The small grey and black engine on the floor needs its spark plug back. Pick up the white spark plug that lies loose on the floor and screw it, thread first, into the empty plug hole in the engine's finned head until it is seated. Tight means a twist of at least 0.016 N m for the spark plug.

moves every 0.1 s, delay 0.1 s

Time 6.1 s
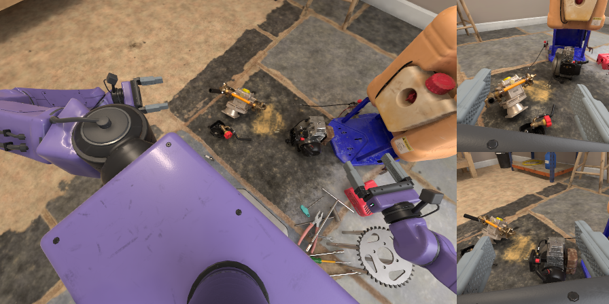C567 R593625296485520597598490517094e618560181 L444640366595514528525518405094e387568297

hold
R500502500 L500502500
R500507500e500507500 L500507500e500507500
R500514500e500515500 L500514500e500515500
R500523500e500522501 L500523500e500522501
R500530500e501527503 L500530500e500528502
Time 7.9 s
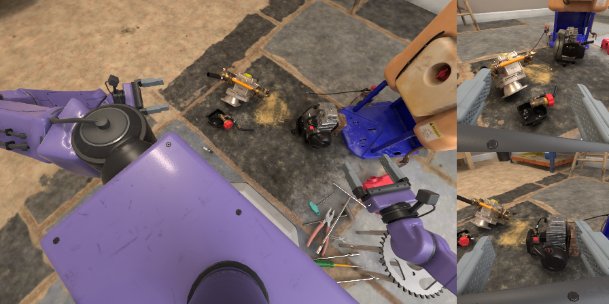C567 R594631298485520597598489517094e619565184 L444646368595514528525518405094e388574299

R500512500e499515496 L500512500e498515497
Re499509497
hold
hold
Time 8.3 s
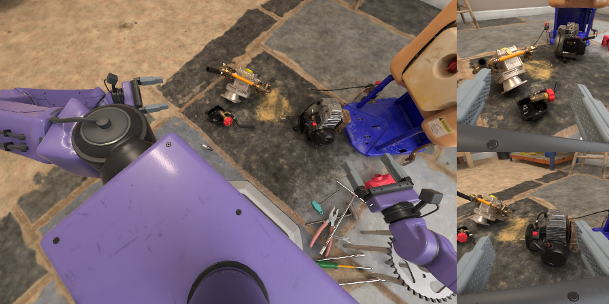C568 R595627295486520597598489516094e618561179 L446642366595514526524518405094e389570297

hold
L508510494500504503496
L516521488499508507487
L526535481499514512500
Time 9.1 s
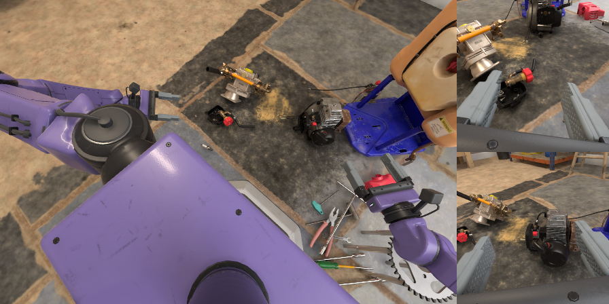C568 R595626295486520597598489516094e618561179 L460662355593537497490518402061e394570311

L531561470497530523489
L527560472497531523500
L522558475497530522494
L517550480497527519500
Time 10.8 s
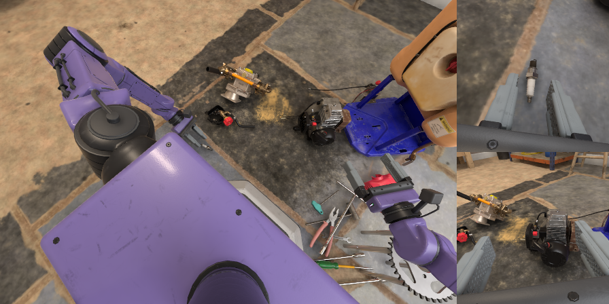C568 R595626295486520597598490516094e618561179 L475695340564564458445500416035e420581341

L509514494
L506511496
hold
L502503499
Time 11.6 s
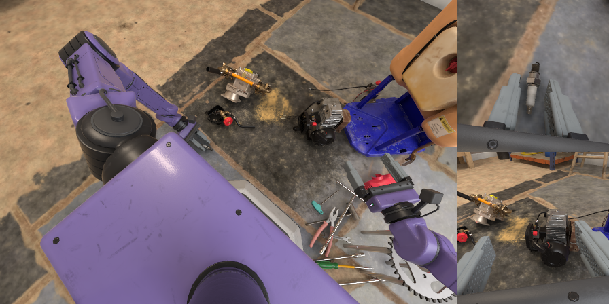C568 R595626295486520597598490516094e618561179 L477699338566564460448500415010e423584343

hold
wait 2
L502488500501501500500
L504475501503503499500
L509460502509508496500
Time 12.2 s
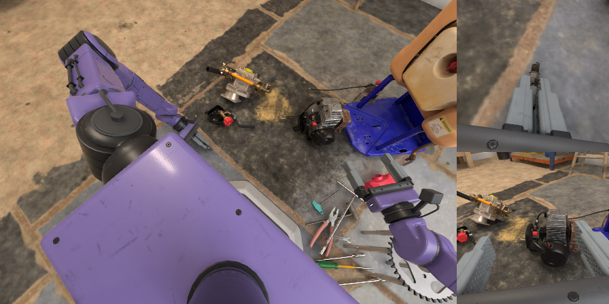C568 R595626295486520597598490516094e618561179 L478696339565564460447501415009e421581342

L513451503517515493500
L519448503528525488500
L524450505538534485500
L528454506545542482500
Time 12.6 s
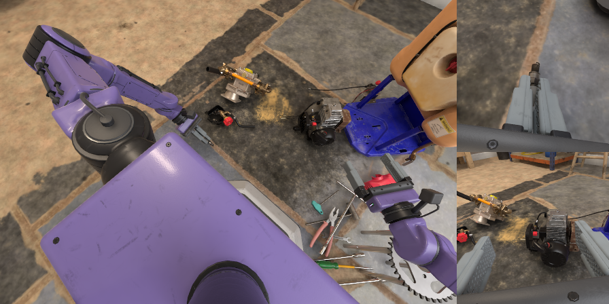C568 R595626295486520597598490516094e618561179 L483680339564567462431528433000e408575332

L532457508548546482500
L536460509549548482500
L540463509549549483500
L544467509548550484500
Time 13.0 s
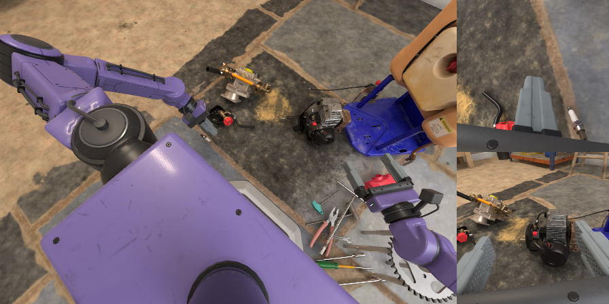C568 R595626295486520597598489516094e618561179 L494667342560573468422563499000e404574328

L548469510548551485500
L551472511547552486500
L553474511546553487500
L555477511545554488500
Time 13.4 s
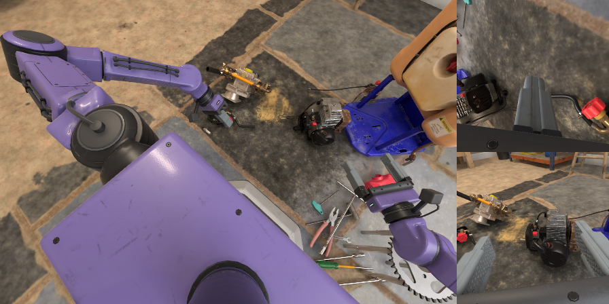C568 R595626295486520597598489516094e618561179 L508659345557578474448558563000e410573334

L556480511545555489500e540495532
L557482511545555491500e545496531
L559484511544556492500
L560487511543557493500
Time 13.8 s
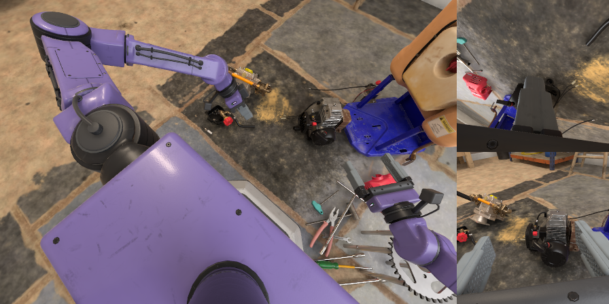C568 R595626295486520597598490516094e618561179 L526652348553583481506519598000e424572345

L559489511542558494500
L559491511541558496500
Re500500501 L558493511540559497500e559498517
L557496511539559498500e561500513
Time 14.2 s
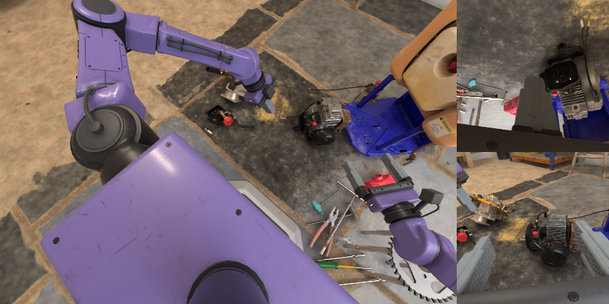C568 R595626295486520597598489516094e618561179 L545649351548587488565474572000e443570352

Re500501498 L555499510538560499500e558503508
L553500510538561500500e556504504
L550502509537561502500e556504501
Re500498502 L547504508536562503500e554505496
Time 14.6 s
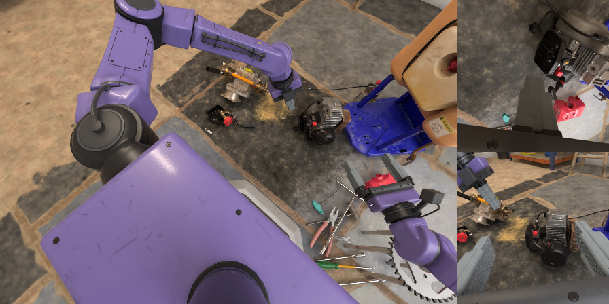C568 R595626295486520597598489516094e618561178 L563648354543590495590457500000e462571354

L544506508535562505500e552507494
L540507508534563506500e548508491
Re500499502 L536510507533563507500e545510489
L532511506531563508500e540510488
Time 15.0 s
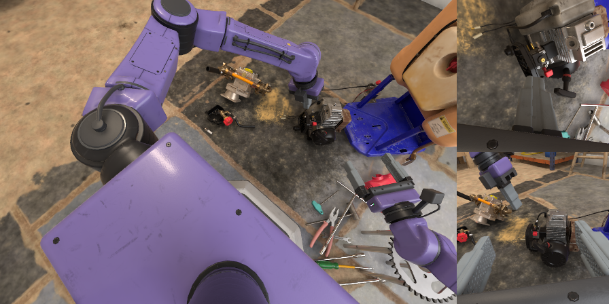C568 R595626295486520597598490516094e619560179 L577650356538593502565475429000e479573352

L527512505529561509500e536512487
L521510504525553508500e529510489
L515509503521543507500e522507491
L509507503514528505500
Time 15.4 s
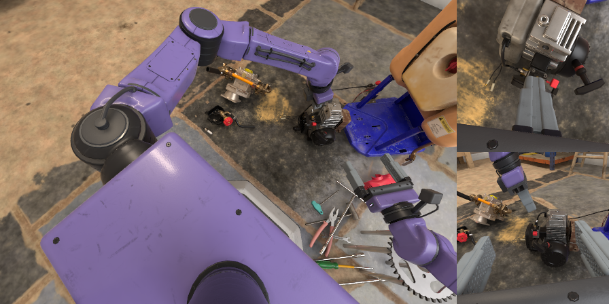C568 R595627295486520597598489516094e618561179 L586653358533594508508506400000e489577348

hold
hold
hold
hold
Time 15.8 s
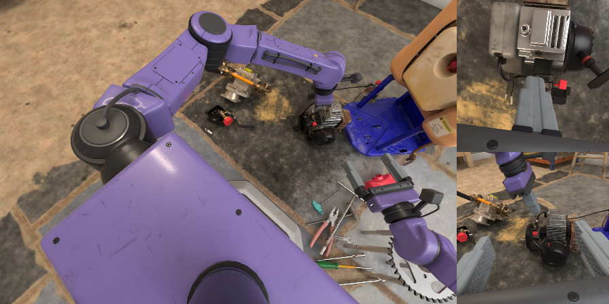C568 R595626295486520597598490516094e618561179 L588654358531594511489515402000e491577347

hold
L488499498499491502514
L474498496498480504508
L457497493498468506500e482481509
